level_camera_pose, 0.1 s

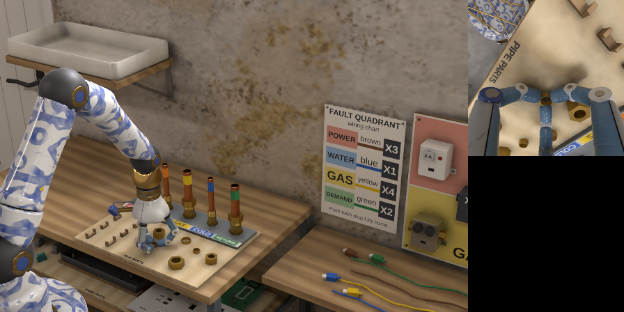R -225 987 1496, 1 100 0, 40 0 92, 15, tips 0 -16 131, 14 8 131, -13 7 131. Base. Camera 994, -1 44 90, 100 2 0
R444747624501600500540500592015t500500500i500500500m500500500 B500500500

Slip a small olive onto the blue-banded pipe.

R444745624501600500540500591001t500502499i496498498m504498498
